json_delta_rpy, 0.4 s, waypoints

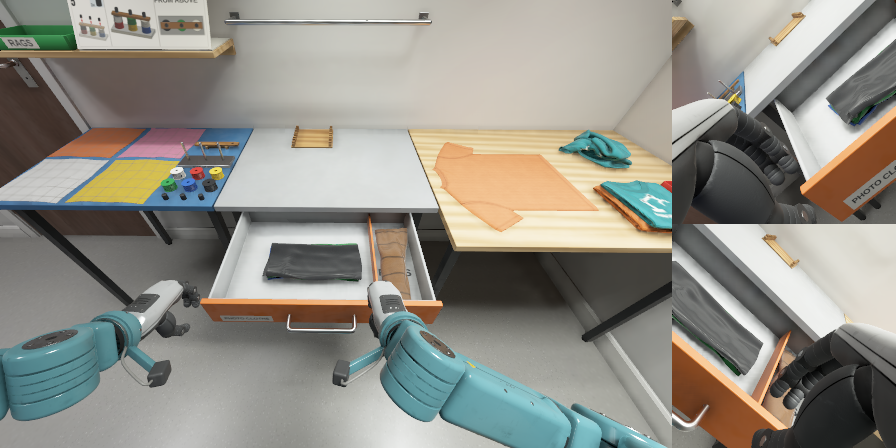R 408 -76 816, 20 0 -98, 98 -1 20, 30, tips 15 24 124, 21 70 126, 4 70 126. L 409 285 816, 21 0 -98, -98 1 -21, 30, tips 15 -25 124, 21 -69 125, 4 -70 125. Base. Head 0 45. Camera 179 0 1292, 71 0 -71, 0 -100 0

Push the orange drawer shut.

{"right": {"position": {"x": -1.7, "y": -2.0, "z": -13.0}, "rotation": {"roll": 0.0, "pitch": -6.8, "yaw": 0.0}, "grip": 0.22, "thumb": {"thumb_x": 0.0, "thumb_y": 4.0, "thumb_z": 0.0}, "index": {"index_x": 0.0, "index_y": -6.0, "index_z": 0.0}, "middle": {"middle_x": 0.0, "middle_y": -6.0, "middle_z": 0.0}}, "left": {"position": {"x": 0.3, "y": -0.2, "z": -0.2}, "thumb": {"thumb_x": 0.2, "thumb_y": 0.4, "thumb_z": -0.1}, "index": {"index_x": 0.0, "index_y": -0.2, "index_z": -0.2}, "middle": {"middle_x": 0.0, "middle_y": -0.1, "middle_z": -0.1}}, "base": {"forward": -0.4, "left": 0.1, "turn_left": 0.0}, "head": {"pan": 0.1, "tilt": 0.0}}
